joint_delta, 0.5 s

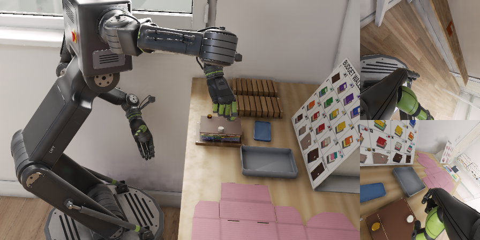R joints 104 59 -126 129 -112 101 -19, 343 -341 880, 1 1 -100, 0 -100 -1, 29, tips 16 17 107, 16 77 108, 6 43 74, -10 41 66, -21 39 59. L joints -19 9 -19 82 67 -59 34, 175 -23 607, -40 -91 -8, -52 16 84, 96, tips 15 12 123, 21 -106 124, 4 -106 125, -13 -107 122, -28 -104 102. Torso joints 406. Base. Camera -338 -1427 1616, 37 78 -51, 91 -41 3

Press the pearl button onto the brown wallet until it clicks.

R613580492430510513313501t500500500i500500500m500500500r500500500l500500499 L497502500510497498507500 T497 B500500500
